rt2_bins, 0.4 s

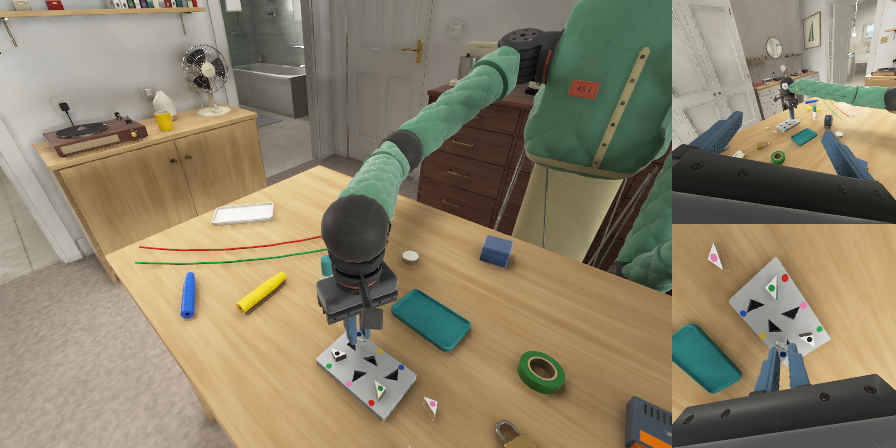R 1026 -153 56, -2 1 -100, 89 -46 -2, 13. L 640 201 318, 76 -65 -7, -62 -69 -37, 110. Camera 1304 54 498, -63 -55 -55, -65 76 -3

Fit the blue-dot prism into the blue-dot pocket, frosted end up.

0 129 140 128 130 132 208 255 128 128 128 128 128 128 0
